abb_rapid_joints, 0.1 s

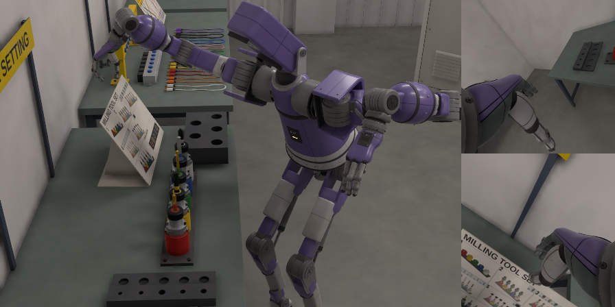R joints 149 93 -81 90 68 -103 33, 378 -597 347, -7 8 -99, 70 -71 -10, 36, tips 15 22 124, 24 72 125, 7 73 125, -10 40 66. L joints 102 118 -46 128 98 -73 26, 334 429 322, 0 0 -100, -99 -17 0, 96, tips 15 12 123, 21 -106 124, 4 -106 125, -13 -107 122. Torso joints 383. Base. Camera 1569 1148 1217, -62 -60 -50, -69 73 -1
T_ROB_R: MoveAbsJ [148.9,93.2,-80.9,90.2,67.9,-102.7,32.8], vmax, fine, tool0;
T_ROB_R: g_MoveTo 35.7;
T_ROB_R: Set_thumb [15.0,21.6,124.1];
T_ROB_R: Set_index [23.8,72.0,125.3];
T_ROB_R: Set_middle [6.8,72.5,125.0];
T_ROB_R: Set_ring [-10.2,39.8,65.5];
T_ROB_L: MoveAbsJ [102.5,117.7,-46.2,127.6,98.2,-73.2,26.5], vmax, fine, tool0;
T_ROB_L: g_MoveTo 96.0;
T_ROB_L: Set_thumb [15.1,12.0,123.1];
T_ROB_L: Set_index [21.1,-105.7,124.2];
T_ROB_L: Set_middle [4.0,-106.2,125.3];
T_ROB_L: Set_ring [-12.5,-106.9,121.5];
Set_torso [383.3];
Set_base [0.0,0.0,0.0];

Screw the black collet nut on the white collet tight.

T_ROB_R: MoveAbsJ [149.6,95.5,-79.2,96.5,65.8,-102.4,34.6], vmax, fine, tool0;
T_ROB_R: Set_thumb [15.1,22.0,124.0];
T_ROB_R: Set_index [23.4,72.8,125.3];
T_ROB_R: Set_middle [6.8,72.8,125.0];
T_ROB_R: Set_ring [-10.2,39.8,65.6];
Set_base [0.0,0.1,0.0];
